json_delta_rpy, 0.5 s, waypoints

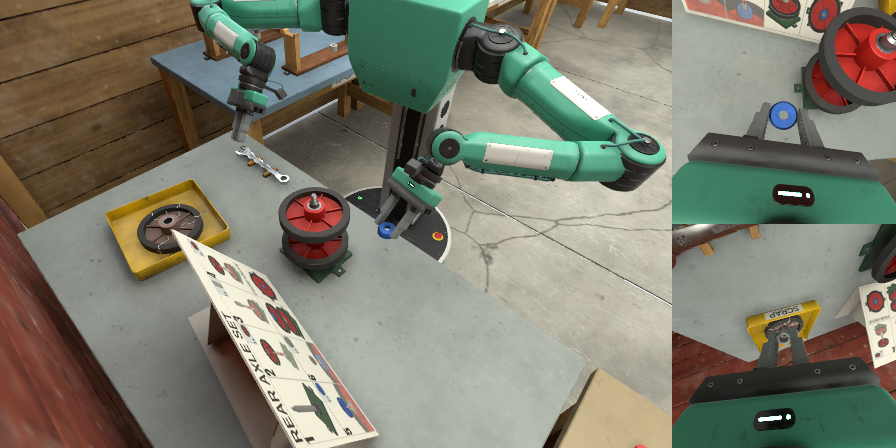R 550 -228 164, 62 10 -78, 12 97 23, 18. L 570 251 137, 61 -20 -77, -31 -95 0, 41. Base. Camera 1112 488 764, -56 -39 -73, -59 81 2

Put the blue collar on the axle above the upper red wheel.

{"right": {"position": {"x": 0.1, "y": -0.2, "z": 0.1}, "rotation": {"roll": 0.1, "pitch": 0.0, "yaw": 0.0}, "grip": 0.00}, "left": {"position": {"x": 29.3, "y": -59.9, "z": 93.2}, "rotation": {"roll": 0.2, "pitch": -0.2, "yaw": -6.4}, "grip": 0.28}}
